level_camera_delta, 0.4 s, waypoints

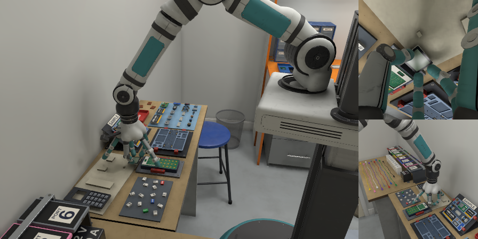R -163 601 837, 4 100 -1, 27 0 96, 33, tips 0 -24 147, 103 -33 138, 13 20 147, -15 21 147, -100 -33 139. Base. Camera 637, 0 47 88, 100 0 0

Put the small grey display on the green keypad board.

R500486500500501500486t500505498i501500500m498496498r502495498l502501501 B500500500
